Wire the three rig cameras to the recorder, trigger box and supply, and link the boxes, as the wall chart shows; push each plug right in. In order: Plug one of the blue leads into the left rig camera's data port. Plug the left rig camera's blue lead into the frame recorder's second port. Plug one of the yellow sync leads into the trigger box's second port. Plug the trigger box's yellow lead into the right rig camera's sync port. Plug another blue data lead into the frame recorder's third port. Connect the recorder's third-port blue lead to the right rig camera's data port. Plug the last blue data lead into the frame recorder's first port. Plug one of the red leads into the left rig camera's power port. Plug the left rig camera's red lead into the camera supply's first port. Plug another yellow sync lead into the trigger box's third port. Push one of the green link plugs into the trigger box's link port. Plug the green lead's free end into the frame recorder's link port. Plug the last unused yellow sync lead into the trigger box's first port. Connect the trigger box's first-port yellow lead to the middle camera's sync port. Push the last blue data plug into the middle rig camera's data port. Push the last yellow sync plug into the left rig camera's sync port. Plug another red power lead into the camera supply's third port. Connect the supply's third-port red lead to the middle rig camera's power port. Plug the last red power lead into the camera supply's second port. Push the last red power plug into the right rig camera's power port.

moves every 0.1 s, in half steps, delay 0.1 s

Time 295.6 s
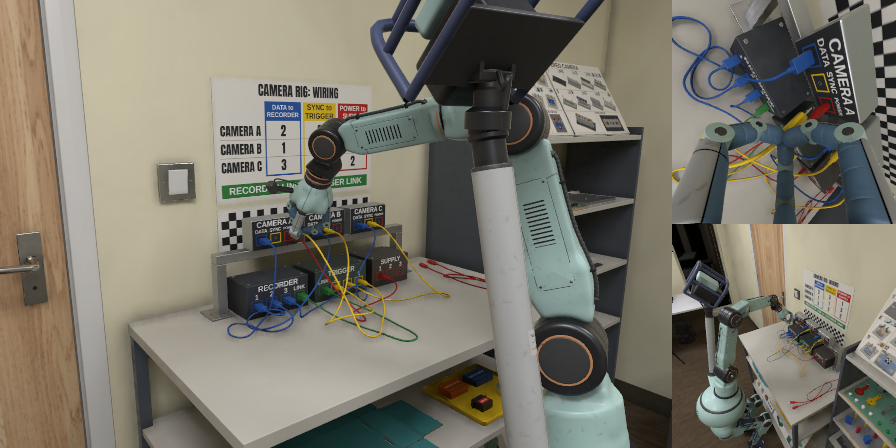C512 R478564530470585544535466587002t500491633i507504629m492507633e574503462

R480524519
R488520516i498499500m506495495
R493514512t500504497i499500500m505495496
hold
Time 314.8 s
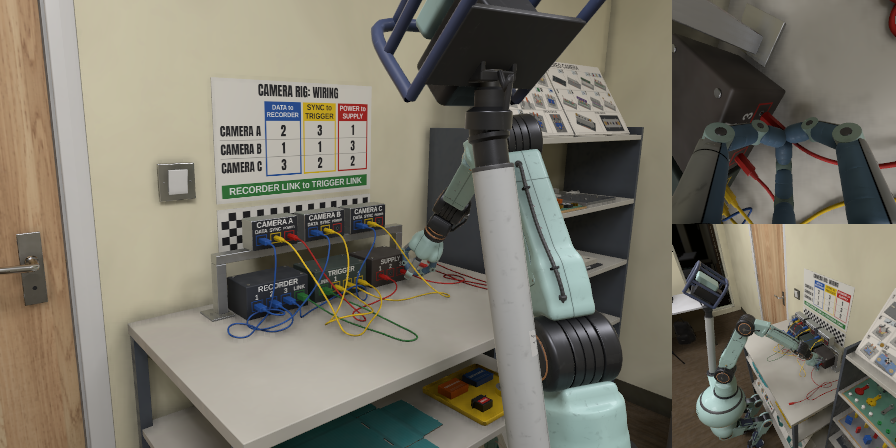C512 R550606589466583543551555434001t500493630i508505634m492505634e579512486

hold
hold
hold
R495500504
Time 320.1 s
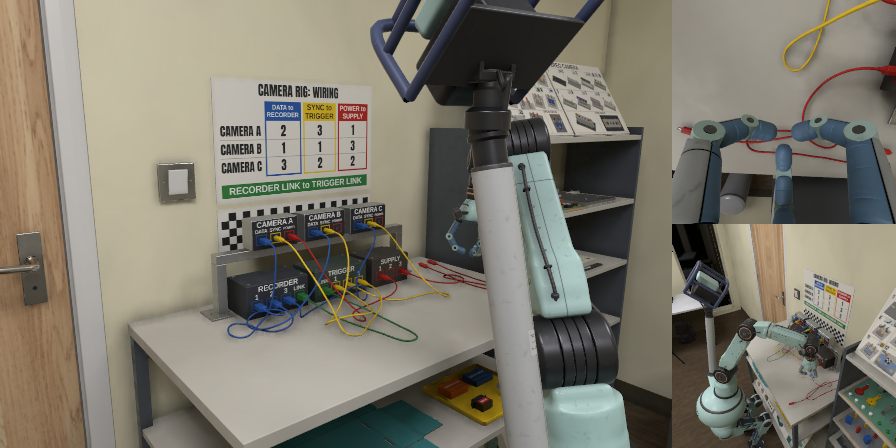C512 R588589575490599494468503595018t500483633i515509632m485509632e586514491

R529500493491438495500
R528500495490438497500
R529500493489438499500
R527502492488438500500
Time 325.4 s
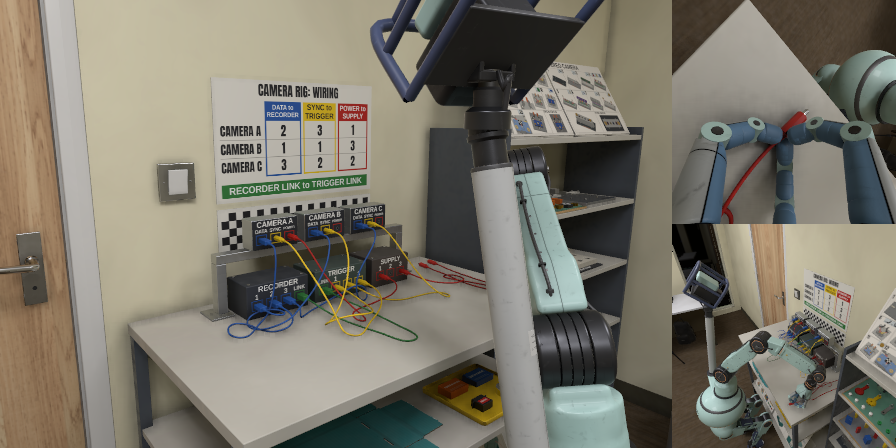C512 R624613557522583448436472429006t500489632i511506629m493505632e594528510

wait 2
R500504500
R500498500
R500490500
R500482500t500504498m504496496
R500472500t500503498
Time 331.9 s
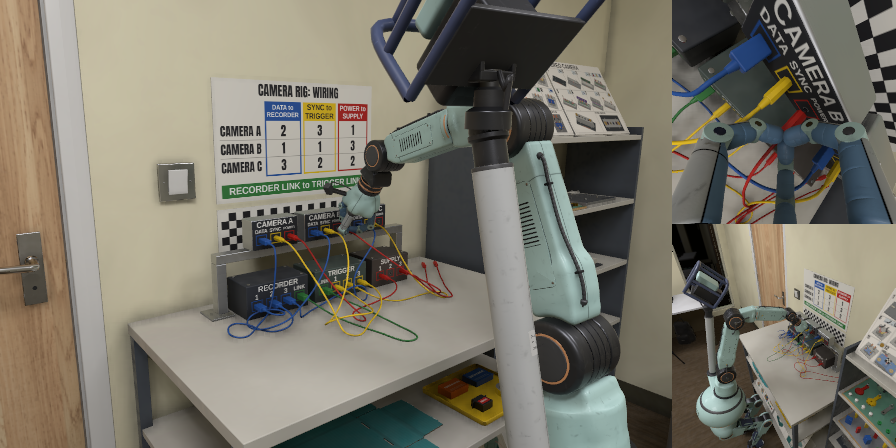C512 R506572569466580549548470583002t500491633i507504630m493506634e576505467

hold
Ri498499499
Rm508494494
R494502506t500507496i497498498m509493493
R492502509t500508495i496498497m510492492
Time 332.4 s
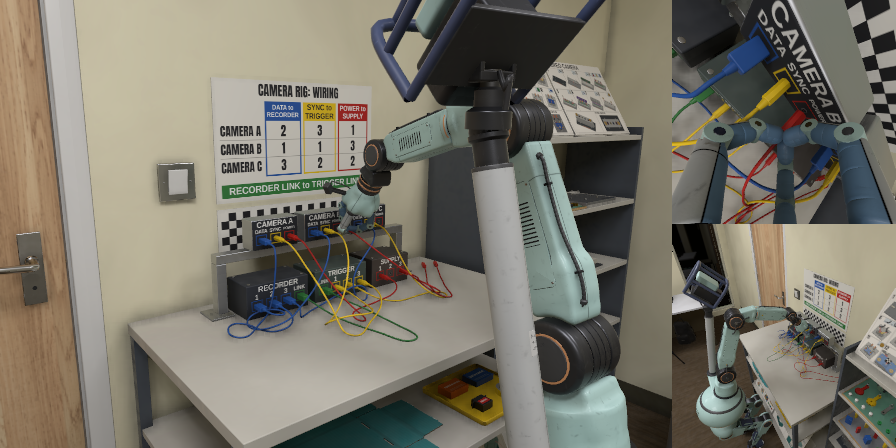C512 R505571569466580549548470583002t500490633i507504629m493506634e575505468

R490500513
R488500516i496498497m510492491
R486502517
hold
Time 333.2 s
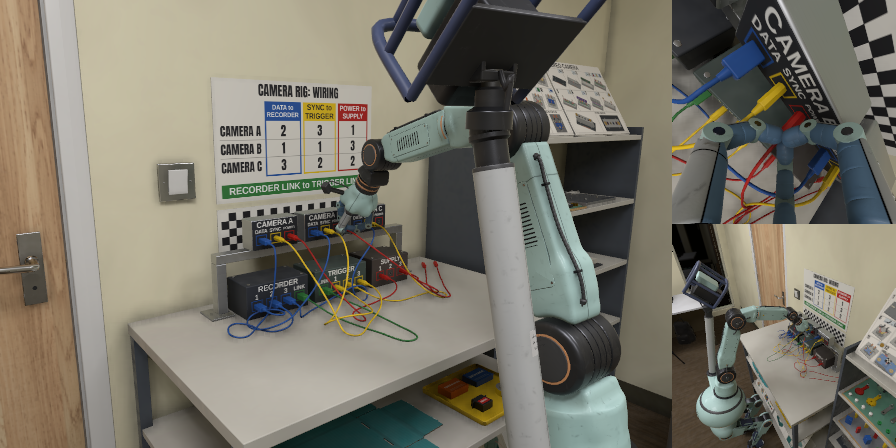C512 R504571570466580549548471583001t500490632i506503629m492506633e574505469

R503502499
R504502498i496498498m510492492
R505500496t500504497i499500500m506494494
R505500496t500497499i504503502m498499497
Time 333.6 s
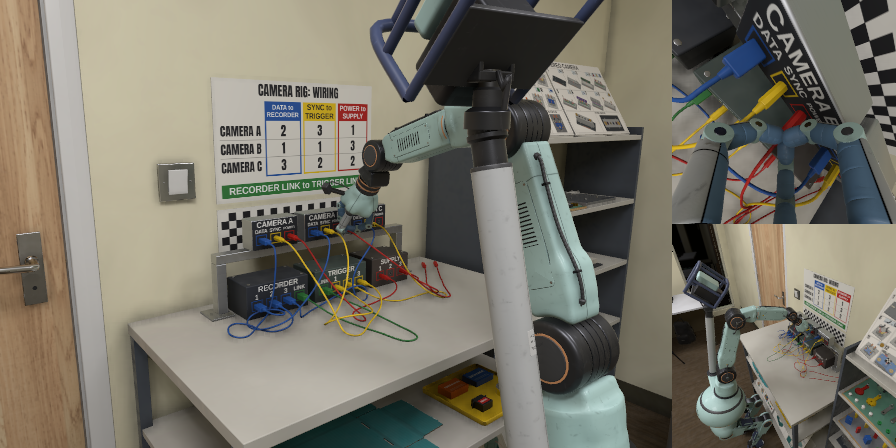C512 R505571570466580549548470583001t500491633i506503629m493506634e575505468

R506498494t500492500i508505503m493502499
R507494492t500492500m491502500
R505488491t500494501
R505480491t500497500m497501500
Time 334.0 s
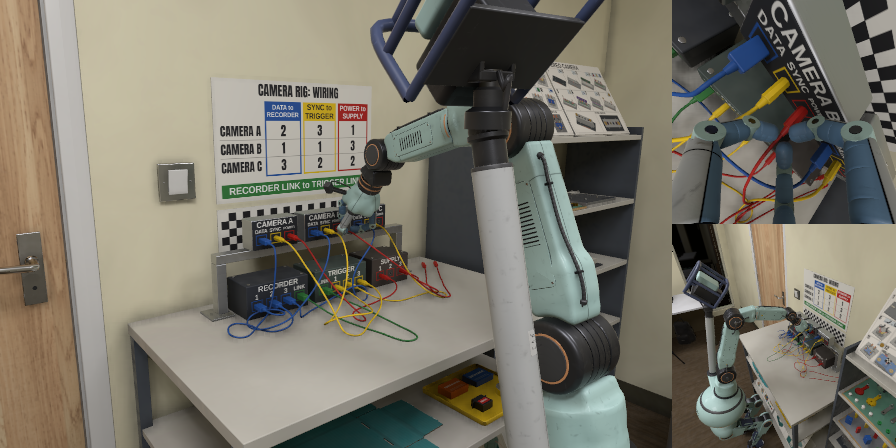C512 R506571569466580549548470583013t500485632i513507632m488507632e576504467

R507474492t500499500
R507474492
R505482496t500501500
hold
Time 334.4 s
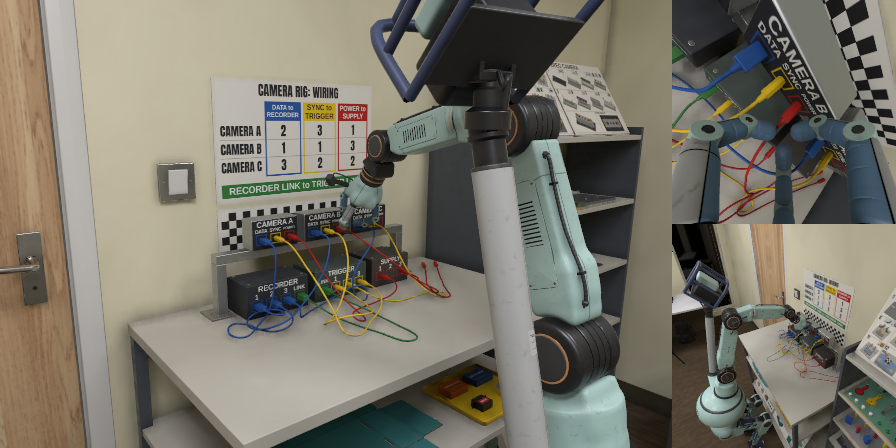C512 R507565567466580549548470583018t500482632i514508632m485508632e577503465

hold
hold
R508496491
R516488479
R524464474500504500500
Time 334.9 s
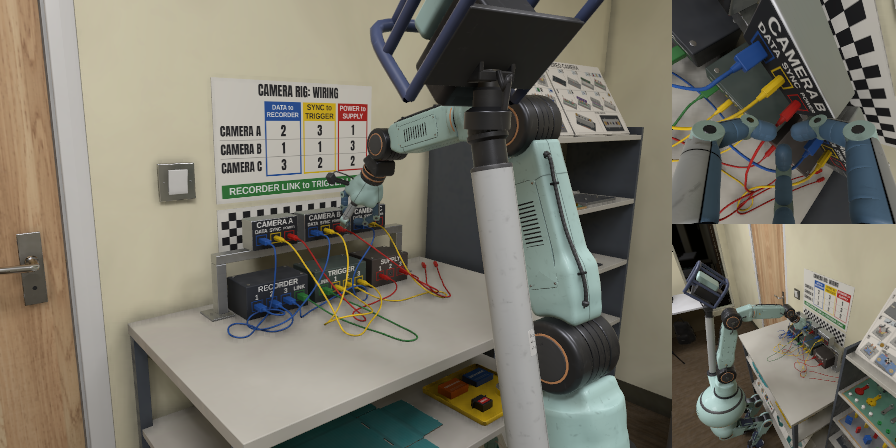C512 R508565566466580549548470583018t500483632i514508632m485508632e578503464

R528444479500510500500
R538444506498516499500
R552460539497520498500
R567488568497522498500
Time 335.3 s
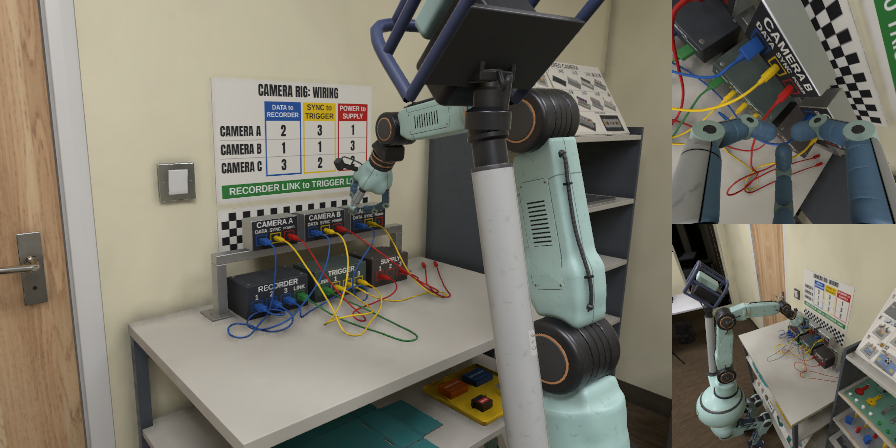C512 R514555564469580551554471579018t500483632i514508632m485508632e582501458

R583514584499524497500
R589534587499522497500
R588544584498522499500
R584552582499524497500
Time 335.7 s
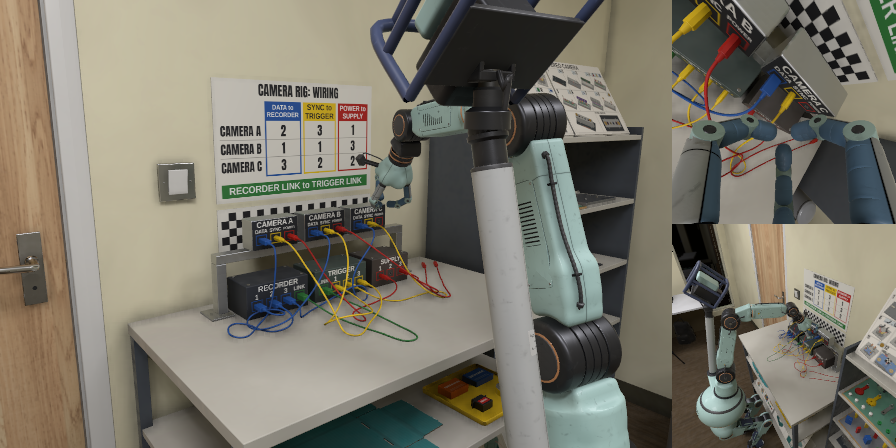C512 R529555578478582553564471571018t500483632i514508632m485508632e579503466

R584558582501524498500
R584562582501524498500
R581562580501522498500
R577570578501522498500
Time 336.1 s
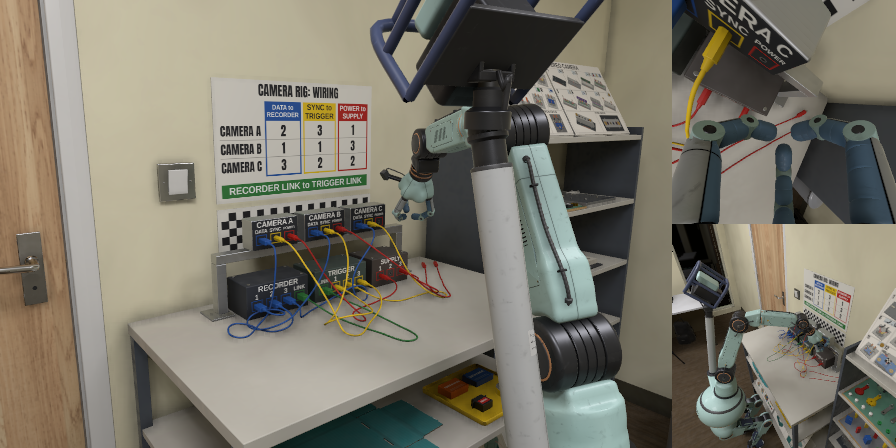C512 R551568598488583555577472558018t500483632i514508632m485508632e578508478

R575578575500524500500
R572582571500524500500
R568582566501522498500
R554576554501518498500
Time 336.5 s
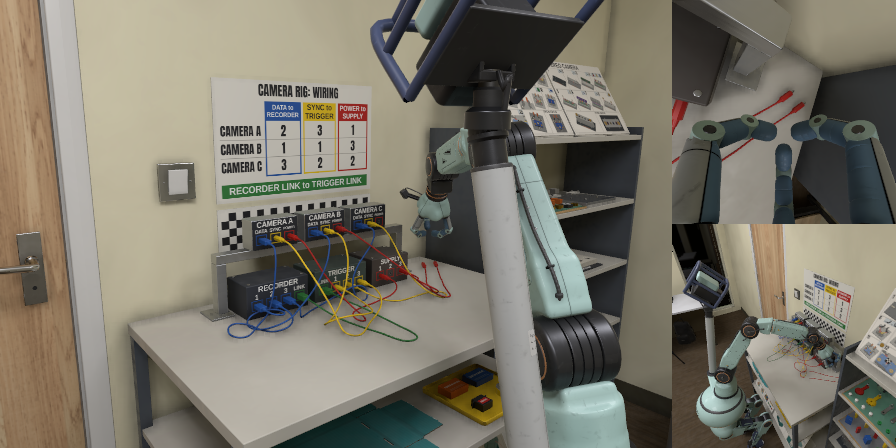C512 R568584614498583555585473544018t500483632i514508632m485508632e579516494

R537566540503512499500
R519546520503506499500
R504528505
R498512499
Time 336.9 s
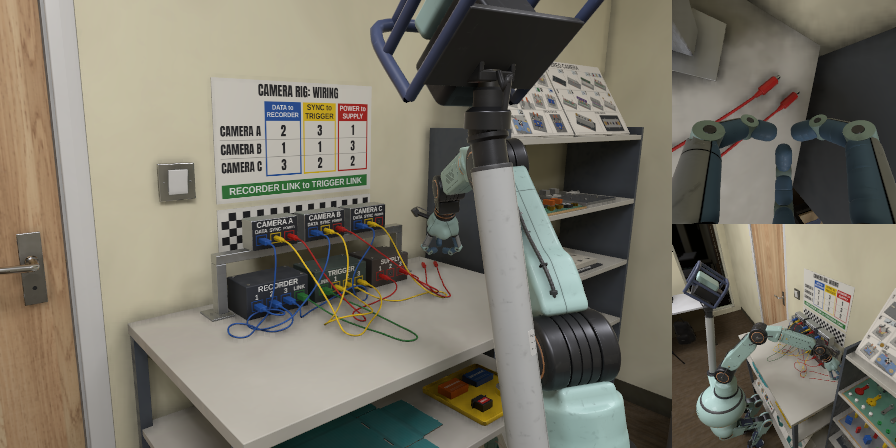C512 R577598623503583556589472536018t500483632i514508632m485508632e580523503

hold
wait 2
Rt500501499i498499499m502500499
Rt500503498i495497497m505498497
Rt500501499i499499499m501499499
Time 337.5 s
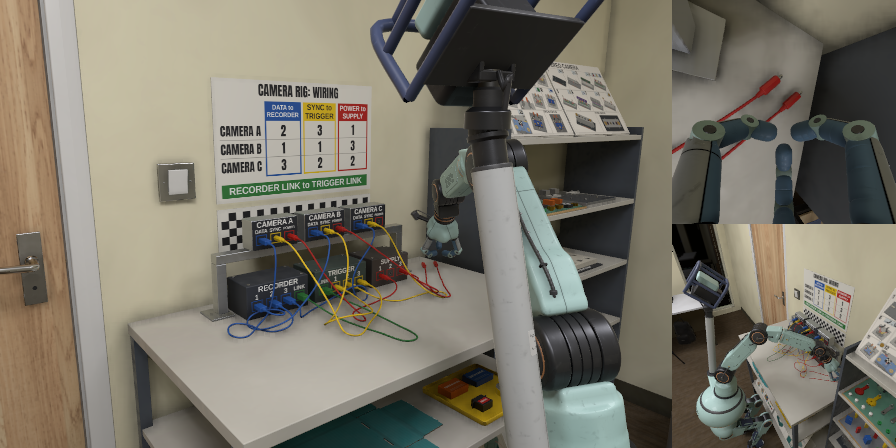C512 R577600623504583556589472536017t500483632i514508632m485508632e580524503

Rt500503499i497498498m503498498
Rt500498502i502501502m498501502
Rt500501500i498499500m502499500
Rt500499501i502501502m498501502
Rt500502499i498499499m502499499
Rt500500501i501501501m499500501
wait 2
R502508508
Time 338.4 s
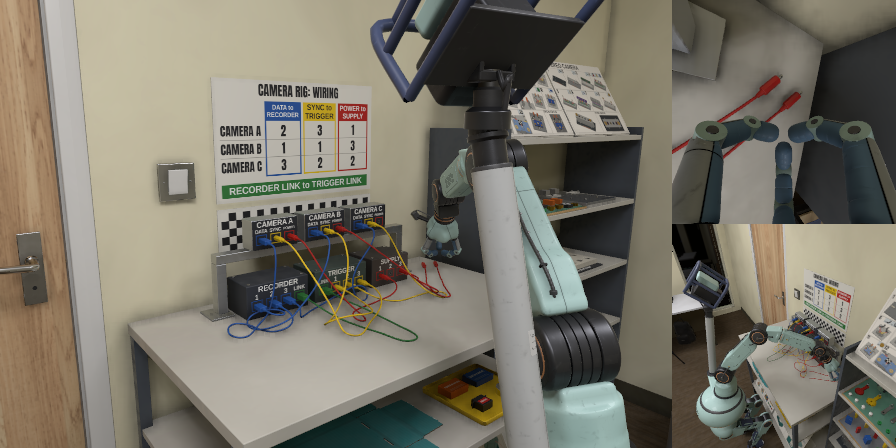C512 R577600623504583556589472536012t500485632i512507632m488507632e580524503

R502516517500498500500
R502528529500494500500
R503534536500494500500
R503538536500496500500
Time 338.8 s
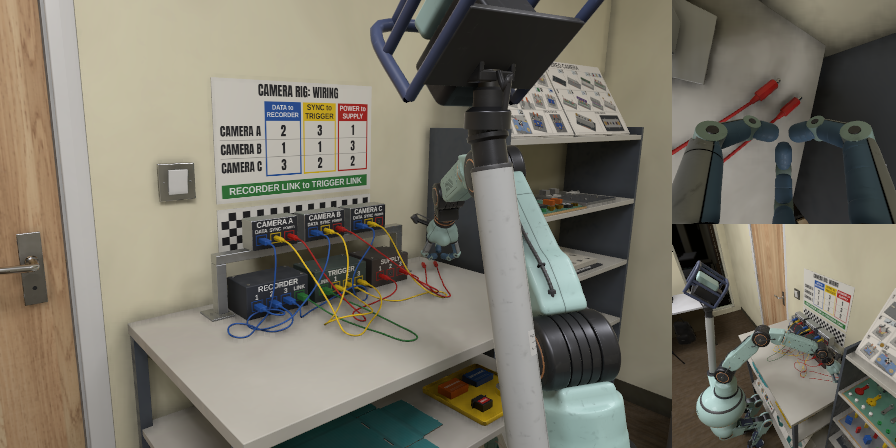C512 R577603626503583556588472537013t500485633i512507632m487507632e580527507

R500536528500496500500
R500528516
R501522507
R501514503
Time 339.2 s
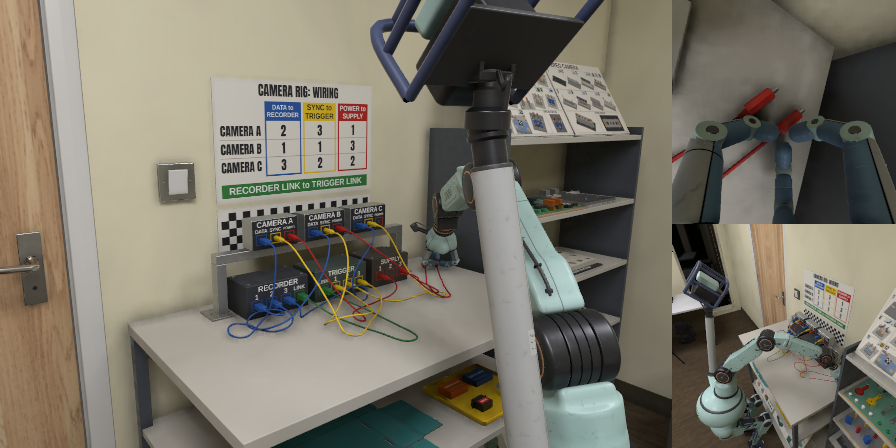C512 R578611632501583556587472540013t500485633i512507632m487507632e581534513

R499510502
hold
hold
R500504500t500505500i501500501m504498501
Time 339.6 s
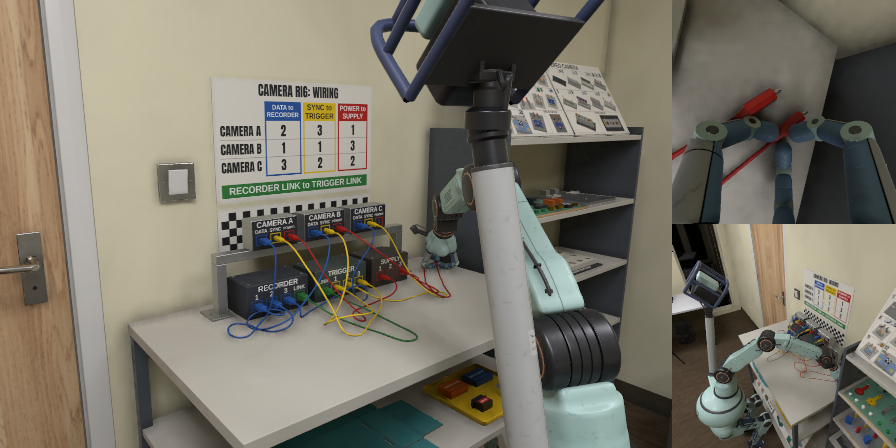C512 R578613633501583556587472540013t500485633i512507632m487507632e581535514

R498506499
R497506501t500501500m504498500
R497508501t500498499m505497499
Rm505497499
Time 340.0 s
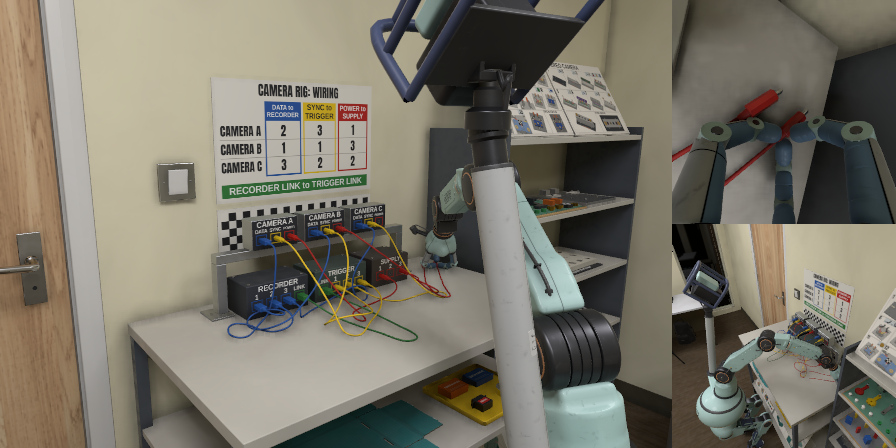C512 R577613632501583556587472540009t500488633i513508632m491505633e581535514

Rt500501500i499499500m501499499
Rt500504499i496498498m503498497
Rt500505498m504498496
R499504502i495498498
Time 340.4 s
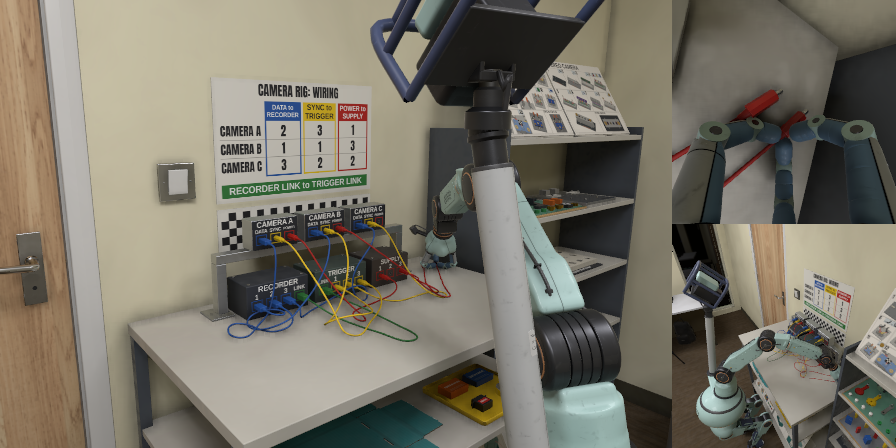C512 R577613633501583556587472540008t500488632i513507632m492504633e581535514

R499500502
R500492500
R500482500t500504498i496498499m506496496
R500472500t500503498i498499499m504497496
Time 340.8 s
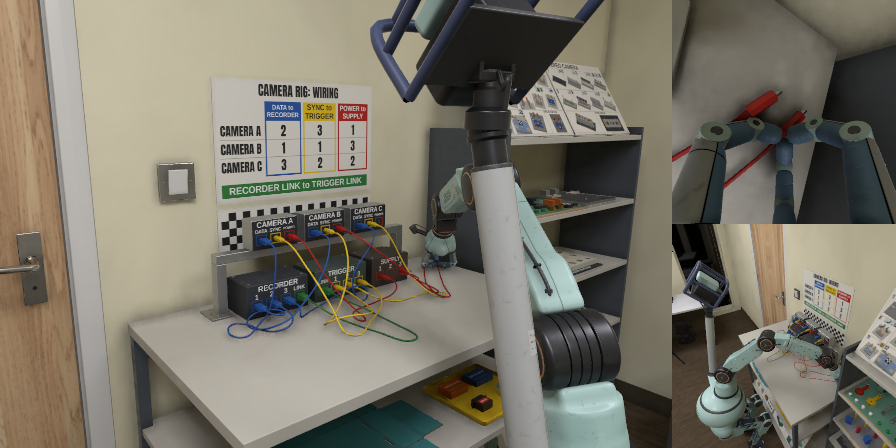C512 R577612633501583556587472540006t500489632i511506631m492505633e581534514

R500468500
R500470500t500503498m505497496
R500478500i499499500
R500488500
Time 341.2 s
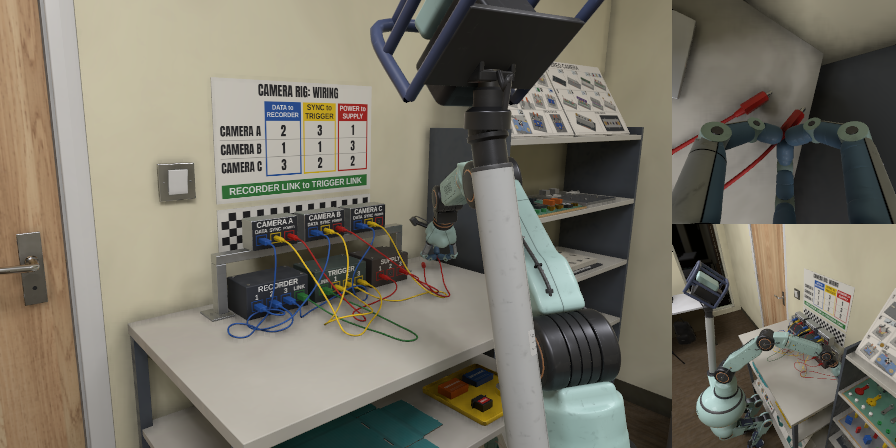C512 R577606633501583556587472540004t500489632i509505629m493506632e581533513

hold
hold
hold
R500490500
R500472500499498502500
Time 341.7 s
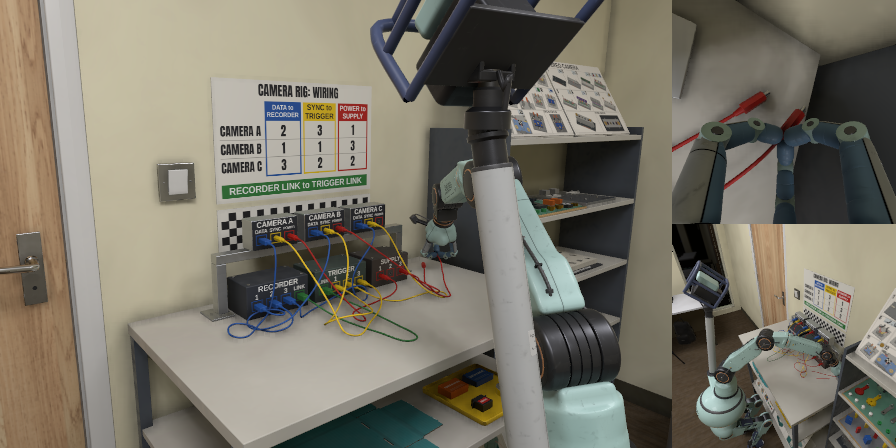C512 R577605633501583556587472540003t500489632i508504629m493506632e581533512

R501444498499492502500
R500424496499486502500
R492420477500478504500
R480430454499472506500
